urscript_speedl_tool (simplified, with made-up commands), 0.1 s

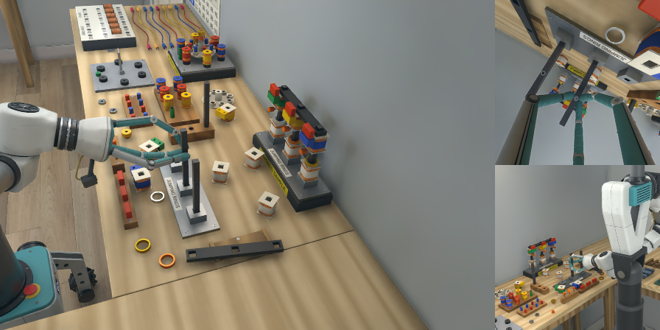R -92 513 628, 91 33 26, -28 1 96, 7, tips 0 -13 199, 5 7 198, -6 7 198. Base. Camera 630, 5 65 76, 100 -8 0

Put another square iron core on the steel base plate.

speedl(in_tool([0.021, -0.003, 0.013, 0.00, 0.00, 0.00]), a=5)
rq_move(255)
set_thumb([0.000, 0.000, 0.000])
set_index([0.000, 0.000, 0.000])
set_middle([0.000, 0.000, 0.000])
set_base([0.000, 0.000, 0.00])
